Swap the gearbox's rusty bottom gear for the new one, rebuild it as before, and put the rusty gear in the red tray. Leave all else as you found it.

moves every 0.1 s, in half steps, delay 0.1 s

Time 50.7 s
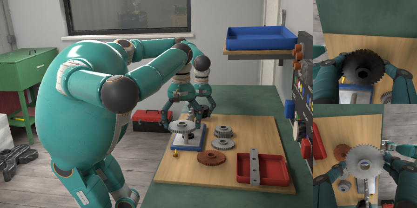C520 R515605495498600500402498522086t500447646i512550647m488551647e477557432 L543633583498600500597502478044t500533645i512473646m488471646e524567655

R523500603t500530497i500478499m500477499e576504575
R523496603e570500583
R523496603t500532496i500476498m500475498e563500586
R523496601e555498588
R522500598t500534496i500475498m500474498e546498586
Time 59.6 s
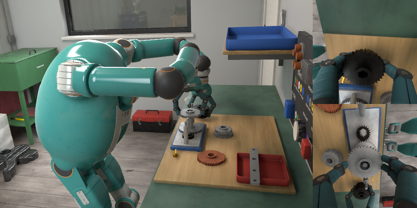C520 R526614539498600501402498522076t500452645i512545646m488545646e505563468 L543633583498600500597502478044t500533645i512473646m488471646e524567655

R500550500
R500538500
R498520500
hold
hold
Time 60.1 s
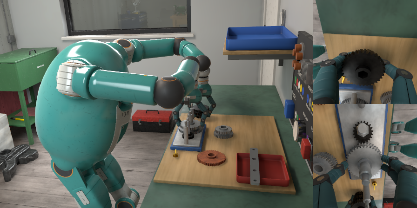C520 R526625540498600501402498522076t500452645i512545646m488545646e504569468 L543633583498600500597502478044t500533645i512473646m488471646e524567655

hold
R500500500t500520498i500484499m500484499
R500498500t500501500i500500501m500500501
Rt500498500i500501500m500501500
R500494500t500497500i500502500m500502500
R500472500t500497500i500503500m500503500
R504446499t500496500i500506500m500505500
R520426498t500498500i500505500
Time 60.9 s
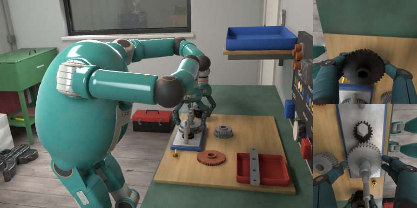C520 R526623540498600501402498522082t500448645i512548647m488548647e505568468 L543633583498600500597502478044t500533645i512473646m488471646e524567655

R542420495
R566438491
R586466491e509470531
R596496490
R594518489
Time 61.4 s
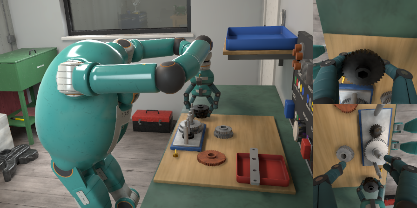C520 R542606538497600501402497522089t500446645i512552647m488552647e507558475 L543633583498600500597502478044t500533645i512473646m488471646e524567655

R576550491
R556574493
R532578495
R512564497
R502538500
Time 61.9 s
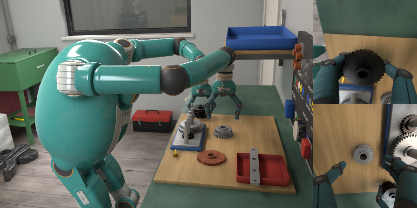C520 R558620536497600501402497522089t500446645i512552647m488552647e508565481 L543633583498600500597502478044t500533645i512473646m488471646e524567655

hold
hold
hold
R498514500t500507500i500497500m500496500
R498528500i500496500
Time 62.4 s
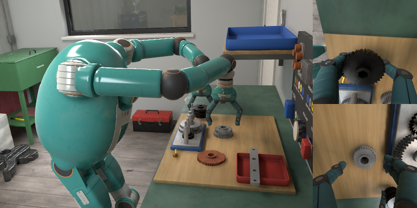C520 R558625536498600501402498522089t500446645i512552647m488552647e508567481 L543633583498600500597502478044t500533645i512473646m488471646e524567655

R500536500498500500500i500496500m500496500
R502536500i500496500m500496500
R500536500i500496500
R498534500t500497500i500499500m500499500
R498520500t500507500i500493500m500493500
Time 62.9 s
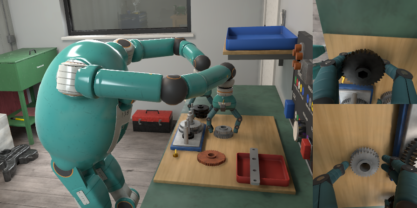C520 R558634536498600500402498522077t500453645i512547647m488547647e508572482 L543633583498600500597502478044t500533645i512473646m488471646e524567655

Rt500501500i500499500m500499500
Rt500506500i500494500m500494500
Rt500511500i500491500m500491500
Rt500514499i500489499m500489499
Rt500525496i500483498m500483498
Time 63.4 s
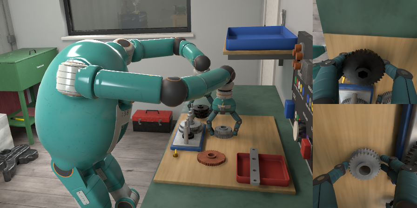C520 R558636536498600500402498522070t500455645i512543647m488543647e508573482 L543633583498600500597502478044t500533645i512473646m488471646e524567655

R498508498t500535491i500476495m500475495
Rt500534492i500476496e502496498
Rt500537490i500471494m500470494
Rt500537490
hold
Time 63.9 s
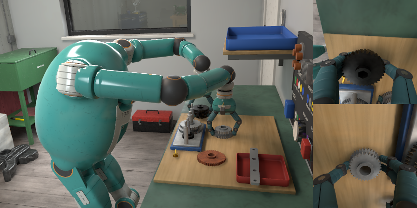C520 R558636536498600500402498522066t500458645i512540646m488541646e508572482 L543633583498600500597502478044t500533645i512473646m488471646e524568655

hold
R498504500
R498486500
R498460500
R500420500
R496394501
R482392502
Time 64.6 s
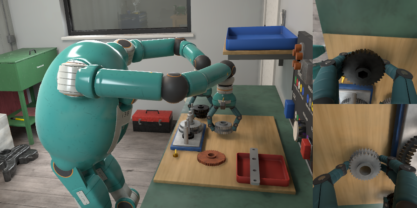C520 R558628536498600500402498522066t500458645i512540646m488541646e508568481 L543633583498600500597502478044t500533645i512473646m488471646e524567655

R462404504
R430434508e490466465
R406464511e488482456
R394486512e488496458
R396496513e489502468
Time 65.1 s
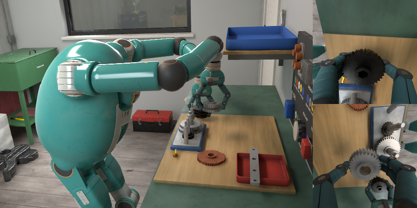C520 R544607538498600500402498522066t500458645i512540646m488541646e507558474 L543633583498600500597502478044t500533645i512473646m488471646e524567655

R418500510e491502477
R444504507e495504487
R472508504e499506494
R492500502
hold
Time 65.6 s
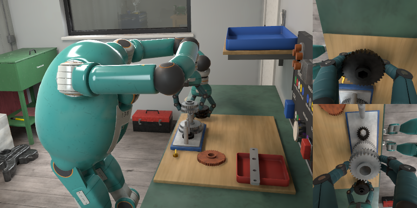C520 R525608540498600500402498522066t500458645i512540646m488541646e505559469 L543633583498600500597502478044t500533645i512473646m488471646e524567655

hold
R500506500
R500514498502500500500
R500520498
R500524498
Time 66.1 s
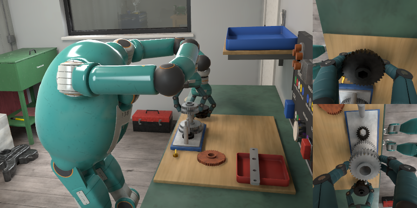C520 R525610540498600500402498522066t500458645i512540646m488541646e505560469 L543633583498600500597502478044t500533645i512473646m488471646e524567655

R498532500
R498534500
R498532500
R500526500
R500512502
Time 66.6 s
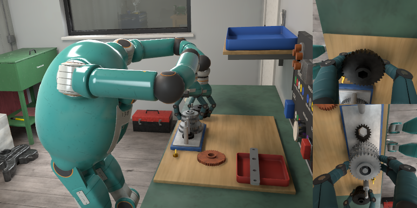C520 R525620540498600501402498522066t500458645i512540646m488541646e505567468 L543633583498600500597502478044t500533645i512473646m488471646e524567655

R498502500
R498498500
hold
R498502500t500529494i500478496m500477496
R498500500t500510499i500492499m500492499
R500498500t500499500i500501500m500501500
R500498500t500498500i500502500m500502500
R500492500t500497500i500503500m500503500 L500490500
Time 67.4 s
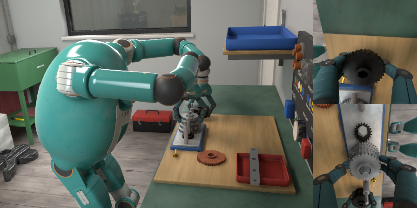C520 R525621540498600501402498522068t500456645i512541646m488542646e505567468 L543633583498600500597502478044t500533645i512473646m488471646e524567655

R498468500t500497500i500504500m500504500 L500468500
R500442498t500497500i500505500m500504500 L500442500
R502418491 L499418496
R510412479i500502500m500501500 L496404493
R526432451e486458473 L492400475
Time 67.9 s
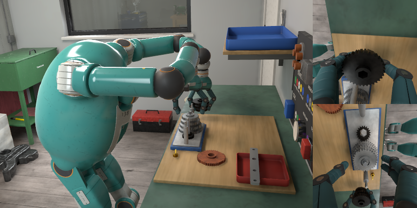C520 R526610539498600501402498522078t500452645i512547646m488547646e505561468 L543623583498600500597502478044t500533645i512473646m488471646e524563655

R542462425500502500500e480476455 L486412456
R551486408e476492450 L478436431
R553498406 L472462414
R553498406 L469478407
R553500406498502500500 L466492405e529494409
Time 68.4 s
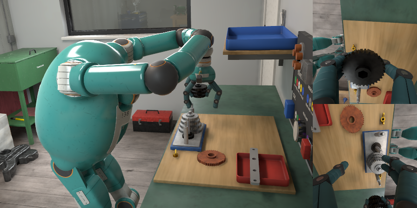C520 R537600520498600501403498523078t500452645i512547646m488547646e499555457 L538604569498600500597502478044t500533645i512473646m488471646e530555642

R553500406 L466496405e522494407
R553500406 L466496405e517498404
R553500406 L466496405e511496403
R553500406 L469498407e505496405
R553498406500502498500 L469494407e497494406
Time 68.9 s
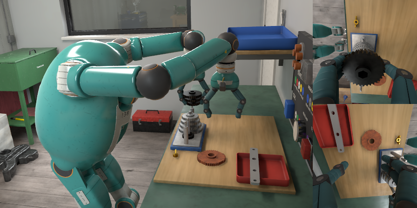C520 R551600494497600501403497524078t500452645i512547646m488547646e494556450 L529604543498600501597502478044t500533645i512473646m488471646e536555616

R551504408 L470500414e493498413
R548520413 L478516439e493506440
R545542420 L489530468e497516468
R534568441 L495520489e500512490
R521588465498502498500 Le500502498
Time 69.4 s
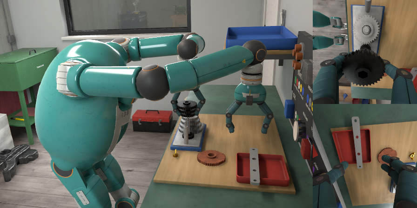C520 R565604470497600502403497524078t500452645i512547646m488547646e495557451 L523608524498600501597502478044t500533645i512473646m488471646e535556597

R509586484 L500494500
R503570495
R500540500
hold
hold
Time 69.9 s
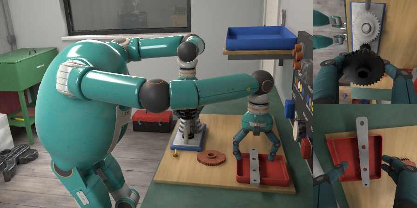C520 R568624465498600501403497525078t500452645i512547646m488547646e496566451 L523609524498600500597502478044t500533645i512473646m488471646e535557597

hold
hold
hold
R502504500t500509500i500491500m500491500 L498506500
R502508500t500513500i500488500m500488500 L498518500
R500510502t500512500i500488500m500488500 L498526498
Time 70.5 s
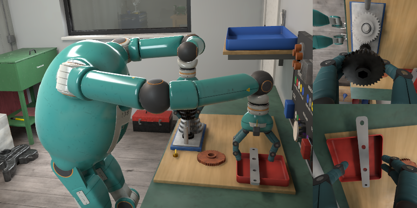C520 R568624465498600501403498525075t500453645i512545646m488545646e496566451 L523609524498600500597502478044t500533645i512473646m488471646e535557597

R500508500t500511500i500488500m500488500 L500526498
R500512500t500503500i500498500m500497500 L500526500
R500516500t500514497i500489498m500489498 L500528500
R500518500t500504500i500495500m500495500 L500530498
R500516498t500503501 L500530498
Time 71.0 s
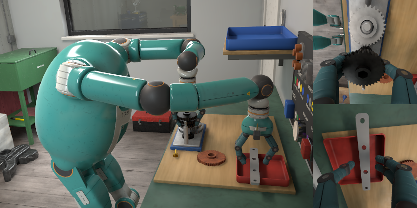C520 R568628465498600501403498525039t500472644i512529646m488528646e496568452 L523618524498600500597502478044t500533645i512473646m488471646e535563597

R500514498t500509499i500492499m500492499 L500532500
R500510500t500500501i500500501m500500501 L500530500
R500506500 L500518498
Ri500503501m500504501
hold
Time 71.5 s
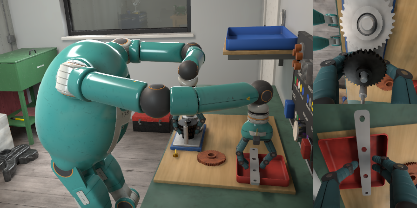C520 R568631465498600501403498525034t500474645i512526647m488525647e496570452 L523625524497600500597503478044t500533645i512473646m488471646e535566597

hold
Rt500499500 L500502500t500473491i500522493m500524492
Lt500477495i500517497m500520496
Lt500499504i500497504m500500502
Lt500525505i500472504m500470504
Lt500537501i500466502m500463502
Lt500536497i500464497m500466498
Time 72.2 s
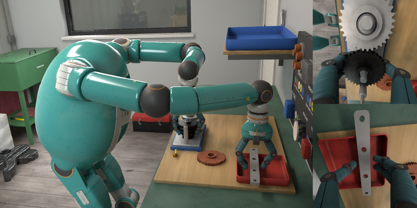C520 R568631465498600501403498525038t500472646i512527647m488527647e496570452 L523625523498600500597502478057t500539649i512465650m488464650e535566597

Lt500519496i500477496m500480496
Lt500509497i500486496m500489496
L500500500t500505498i500494498m500494498
Rt500505500i500495500m500495500 L500496500t500498499i500502499m500502499
Rt500512500i500487500m500487500 L498472502t500488500i500511500m500511500
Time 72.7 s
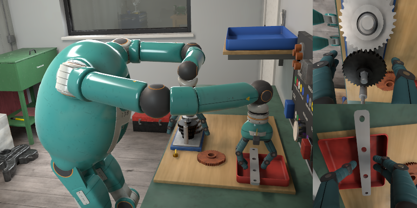C520 R568631465498600501403498525038t500472646i512527647m488527647e496570452 L523626524498600500597502478126t500574646i512427647m488427647e535566597

R500498500t500510500i500491500m500491500 L500444510t500488500i500511500m500511500
Rt500509497i500493498m500492498 L504430536t500489499i500510499m500510499
Rt500519491i500485494m500486494 L504434563t500493499i500510499m500510499
Rt500530484i500476489m500477489 L505456585t500494500i500511500m500510500
Rt500531483i500475488m500475489 L508480599t500495500i500505500m500505500
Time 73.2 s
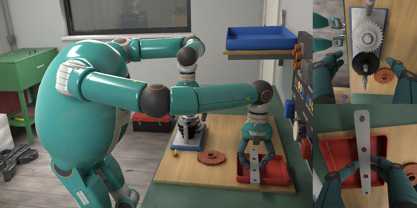C520 R568631465498600501403498525021t500481645i512519647m488519647e496570452 L523612531498600500597502478099t500559645i512443647m488443647e536559605

Rt500531483i500474488m500475489 L508494607t500494500i500504500m500504500
R500494500 L507500605t500501501i500504500m500504500
R500480500 L507512603t500489501i500514500m500514500
R500460500 L506528597t500497500i500501500m500501500
R500434502 L506554579t500489499i500506500m500506500
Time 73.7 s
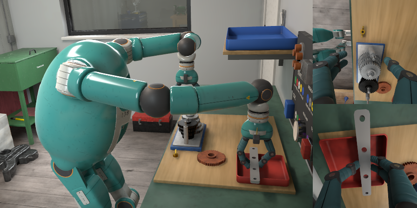C520 R568629465498600501403498525019t500482644i512518646m488518646e496569452 L525611559498600500597502478083t500553646i512453647m488453647e533558633

R497416505 L505576556t500502499i500494500m500494500e479528554
R486416520e496454491 L501580531
R472428539 L500566510
R458454561500498500500 L500538502
R450480577
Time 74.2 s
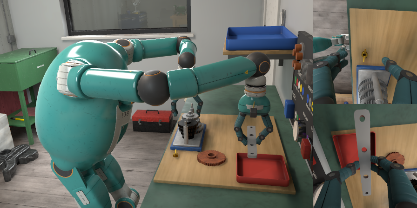C520 R565609469498600500403498525019t500482644i512518646m488518646e495559450 L526628572498600500597502478082t500550646i512451647m488451647e529566646

R443496585
R443500585
R443502585502498502500
R444500587e504498507
R444498587e509496512
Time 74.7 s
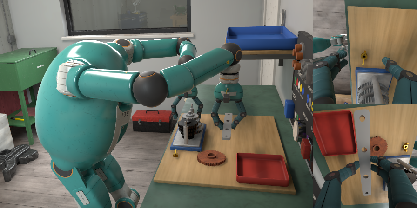C520 R550607491498600500403498524019t500482644i512518646m488518646e492560447 L526630572498600500597502478083t500551646i512451647m488450647e529567646

R444498587e515498519
R443502585500498502500
R444496587
R441500585
R445500584
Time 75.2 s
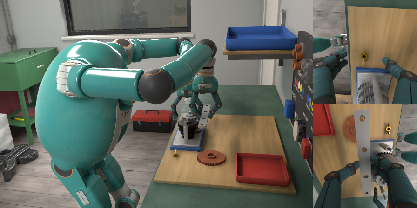C520 R535607515498600500403498523019t500482644i512518646m488518646e496559452 L526630572498600500597502478083t500551646i512451647m488450647e529567646

R453500572
R463500555
R480500529
R494498510
hold
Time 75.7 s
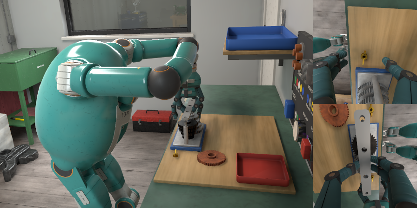C520 R524607531498600500403498523019t500482644i512518646m488518646e502560461 L526630572498600500597502478083t500551646i512451647m488450647e529567646

R500500500500498500500
R500500500
hold
Lt500494499i500504500m500504500
R500504498 L500502500t500488493i500512492m500512492
R502508498 Lt500487489i500512491m500512491
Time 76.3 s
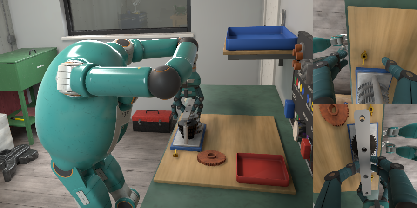C520 R524607531498600500402498522019t500482644i512518646m488518646e502560461 L526630572498600500597502478078t500547645i512453646m488453646e529567646

R502512500 Lt500491489i500513485m500513485
R500512500 Lt500490490i500511490m500511490
R500508500 Li500510494m500511494
R500502500 Li500508498m500508498
Lt500497499
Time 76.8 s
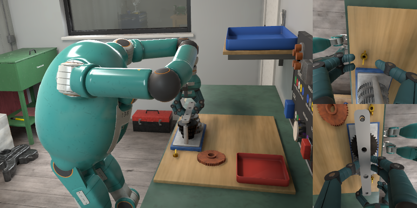C520 R524609531498600500402498522019t500482644i512518646m488518646e502561461 L526630572498600500597502478040t500530630i512473631m488473631e529567646

Lt500497500
Lt500504503i500502500m500502500
R500502500 Lt500496500i500501500m500501500
R500510500
R500518500
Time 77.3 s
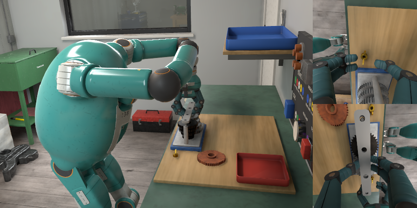C520 R524610531498600500402498522019t500482644i512518646m488518646e502561461 L526630572498600500597502478033t500527630i512477631m488477631e529567646

R500522500 L500502500
R500518500
R500510500
hold
Rt500530484m500474488
hold
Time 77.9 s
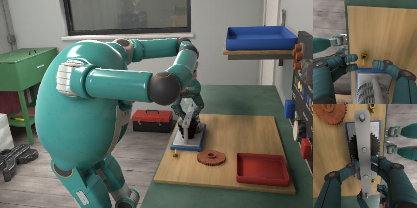C520 R524614531498600501402498522019t500482644i512518646m488518646e501564461 L526630572498600500597502478030t500524629i512477631m488477631e529567646

Rt500524489i500480492m500480492
Rt500513497i500489498m500489498
Rt500489506i500516505m500516505
Rt500460505i500544503m500540504
Rt500447500i500551499m500544501
Rt500458496m500534498
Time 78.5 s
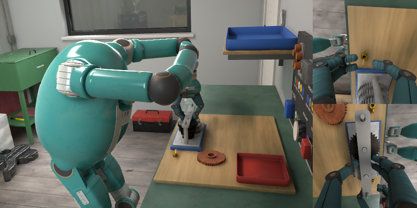C520 R524614531498600501402498522046t500468650i512531651m488533651e502564461 L526630572498600500597502478030t500524629i512477631m488477631e529567646

Rt500478494i500520495m500522495
R500500500i500509497m500514496
Rt500496499i500504499
hold
R497490497t500510500i500492500m500493500e497488497
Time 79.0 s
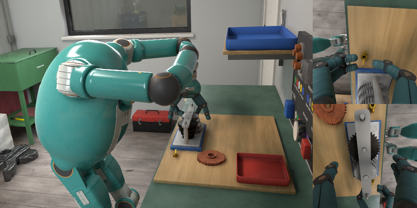C520 R524614531498600500402498522126t500425646i512573647m488573647e501564461 L526630572498600500597502478030t500524629i512477631m488477631e529567646

R496470491t500512500i500488500m500488500e496476491
R488460474t500510499i500489500m500489500
R476472448t500508499i500489499m500490499
R467484426t500507500i500489500m500489500
R460496415t500506500i500489500m500489500
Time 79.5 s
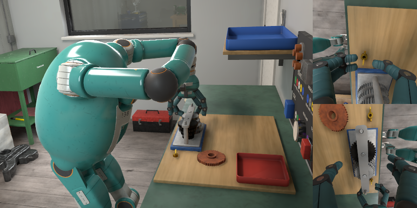C520 R520608523498600500402498522101t500440646i512557647m488558647e496560451 L526630572498600500597502478030t500524629i512477631m488477631e529567646

R460500413t500506500i500488500m500488500
R460504413t500507500i500488496m500489497
R465520420t500507500i500488491m500489492
R473546436t500508500i500487485m500487485
R482570459t500509496i500489488m500489487e458524469
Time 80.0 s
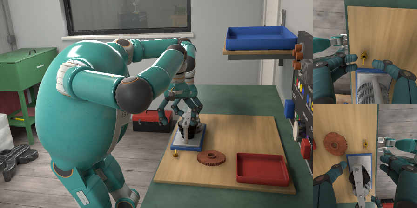C520 R510610501498600501402498522071t500450646i512538640m488539641e478561432 L526630572498600500597502478030t500524629i512477631m488477631e529567646

R492584483t500509493i500490493m500490492 L500500500
R499580496t500509489i500492497m500491497
R500564500t500512487i500494499m500496499
R500538500t500511491m500496500
R500518500t500508495
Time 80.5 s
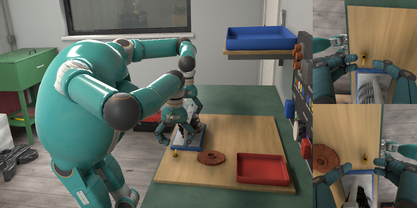C520 R508628497498600501402498522043t500465635i512525630m488526631e475569430 L526630572498600500597502478030t500524629i512477631m488477631e529567646

Rt500506498
Rt500505500
Rm500499500
R501504504500496500500t500502500 L500504498500504500500
R502514508500488500500 L499514496500514500500
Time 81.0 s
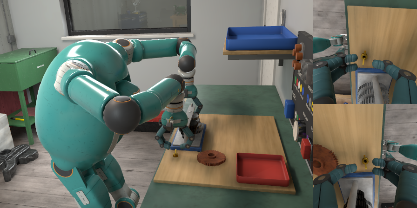C520 R508631497498600501402498522031t500475630i512523630m488523631e475570430 L526630572498600500597502478030t500524629i512477631m488477631e528567646

R502524508500488500500 L499524496500518500500
R503528503500494500500 L500528498
R502530500500498500500 L500528500500504500500
R500530500 L500528500
R500522500 L500524500
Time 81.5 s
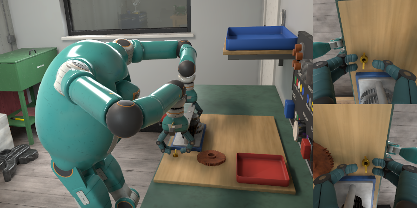C520 R508637498498600501401498515030t500476629i512523630m488523631e476574431 L526636571498600501595502468030t500524629i512477631m488477631e529570645

R498510500
R500502500
R500502500
hold
Rt500504500i500495500m500495500 Lt500497501i500505500m500505500
R500500500
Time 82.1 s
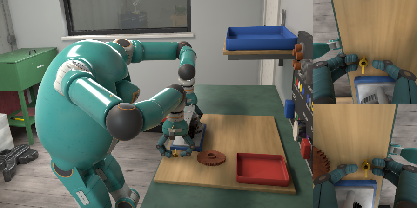C520 R508640498498600501401498515029t500476629i512523630m488523631e475576432 L526639571498600501595502468029t500524629i512477630m488477631e529572645

Ri500495500m500495500 L500500500i500505500m500505500
R500498500t500503500i500495500m500495500 Lt500497500i500505500m500505500
Ri500495500m500495500 Lt500497500i500505500m500505500
Rt500503500i500495500m500495500 Lt500497500i500505500m500505500
Rt500503500i500495500m500495500 Lt500496500i500505500m500505500
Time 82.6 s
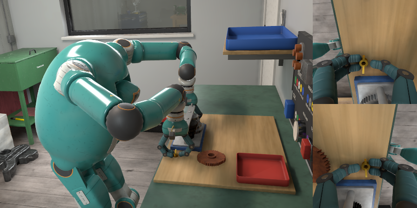C520 R508639498498600501401498515016t500481629i512515630m488515631e475575432 L526639571498600501595502468017t500519629i512485631m488485631e529572645

Rt500504500i500495500m500495500 Lt500496500i500505500m500505500
Rt500504500i500495500m500495500 Lt500496500i500505500m500505500
Rt500500499i500499499m500499499 Lt500500499i500501499m500501499
Rt500502498i500498498m500498498 Lt500497498i500502498m500502498
Rt500505496i500496497m500497497 Lt500495497i500503497m500504497
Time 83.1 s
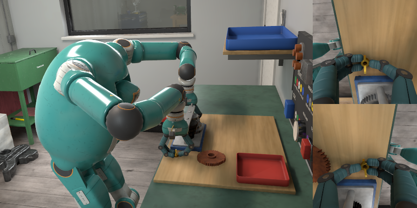C520 R508639498498600501401498515011t500483630i512512631m488511631e475575432 L526639571498600501595502468011t500517629i512489631m488489631e529572645

R500496500t500506497m500496498 L500496500t500494497i500504497
R500486500t500507497i500494497m500495498 L500486500t500493498i500505498m500506498
R500472500t500506498 L500472500t500494498m500506497
R500458500 L500458500
R500442500 L500440500i500506497
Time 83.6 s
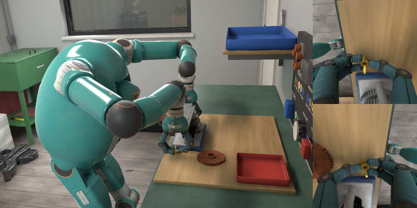C520 R508635498498600501401498515009t500485629i512512631m488510630e476574431 L526635571498600501595502468009t500516629i512489631m488489631e529570645

R500420500 L500418500
R501406504 L501408496
R506406509 L504408489502498502500
R521426522500504500500e527460520 L512426471502494502500
R540454542500508500500e550476540 L520454442500490500500e522474442
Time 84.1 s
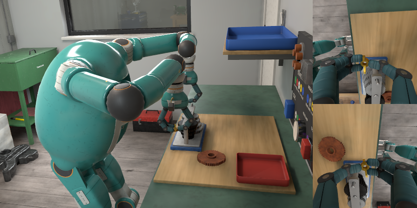C520 R510613499498600500401498515009t500485629i512512631m488510631e477563432 L526612570498600501595502469009t500516629i512489631m488489631e529559644

R548482551500508502500e556494549 L523482431500488500500
R540500542500508502500 L520500442500490500500
R527504527 L510506465500492500500
R509504512 L503506485
hold
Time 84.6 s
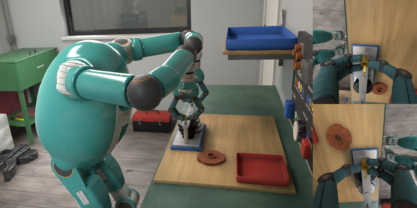C520 R519610509497600501402497521009t500485629i512512631m488510631e489560442 L531609556497600501597503478009t500516629i512489631m488489631e534556630

R500500500
hold
R500502500
R498506502 L496502499
R497508503 L496506499
R498512502 L498510498
